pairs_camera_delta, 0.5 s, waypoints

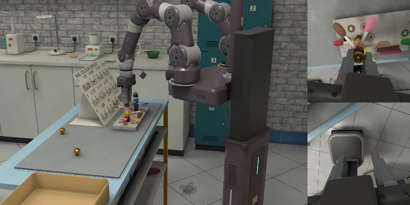R 110 -58 2038, 0 95 31, 51 -27 82, 48. L -132 -12 1838, 0 95 31, 49 -27 83, 21. Base. Camera 698, -1 -95 -31

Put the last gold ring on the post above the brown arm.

R: position x=+0 y=+0 z=+0 | L: position x=+1 y=+9 z=+3 rotation rx=+0.0 ry=+0.2 rz=+0.1 grip=-6 | base forward=+0 left=+0 turn_left=+0.0
